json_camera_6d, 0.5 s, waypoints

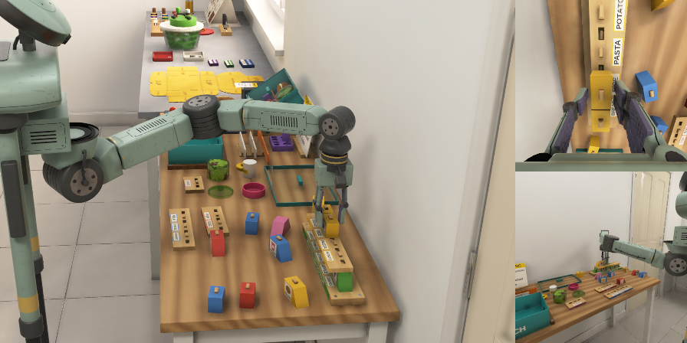R 179 112 1788, -3 92 40, -99 3 -13, 43. Base. Camera 926, 3 -92 -40
{"arm": {"position": [0.179, 0.112, 1.788], "rotation": [0.127, 0.398, -0.908, -0.992, 0.028, -0.127], "gripper": 0.043}, "base": [0.000, 0.000, 0.000]}

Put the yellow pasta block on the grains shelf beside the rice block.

{"arm": {"position": [0.180, 0.058, 1.811], "rotation": [0.591, 0.335, -0.734, -0.806, 0.219, -0.549], "gripper": 0.043}, "base": [0.000, 0.000, 0.000]}
